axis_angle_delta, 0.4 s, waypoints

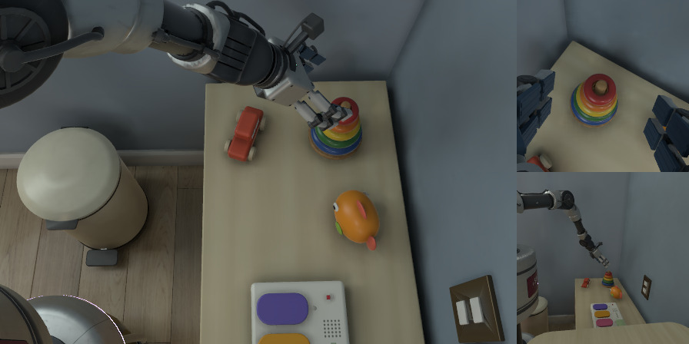R 578 464 211, 63 21 -75, 31 -95 0, 103. Camera 450 51 879, 2 37 -93, 100 -2 1

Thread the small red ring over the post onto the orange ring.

position: -1.6 -0.6 1.9; rotation: -0.39 0.43 -0.81 0.4; gripper: 10.4
